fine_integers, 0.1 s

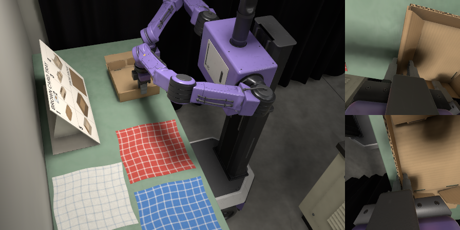R 317 -316 22, 0 0 -100, 100 3 0, 6. L 394 -170 46, 0 0 -100, 4 -100 0, 30. Base. Camera 706 937 1185, -26 -60 -75, -94 33 7
31690,-31644,2230,21835,22538,-30,635,39376,-16989,4554,31381,621,55,2998,0,0,0

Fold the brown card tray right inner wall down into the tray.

31690,-31637,2051,21801,22592,-107,21,39397,-16705,3728,31408,637,36,2948,-6,0,2
